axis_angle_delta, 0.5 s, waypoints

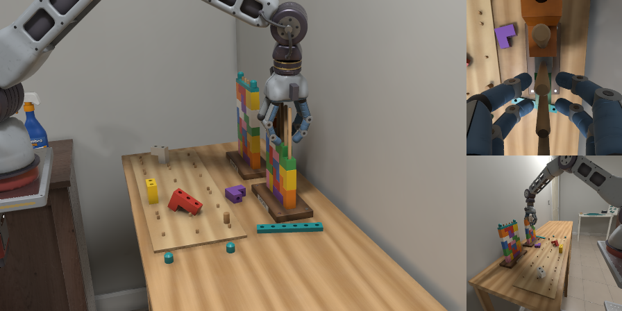R 897 -189 1023, 1 14 -99, 100 0 1, 27, tips 19 -22 147, 18 22 147, -18 21 147, -18 -22 147. Camera 498 -1220 1386, 24 91 -35, 96 -27 -4

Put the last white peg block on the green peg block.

position: 0.0 0.0 0.1; rotation: -0.68 0.26 -0.69 0.7; gripper: 4.2; thumb: 0.0 -0.7 0.0; index: 0.0 0.8 0.0; middle: 0.0 0.7 0.0; ring: 0.0 -0.7 0.0
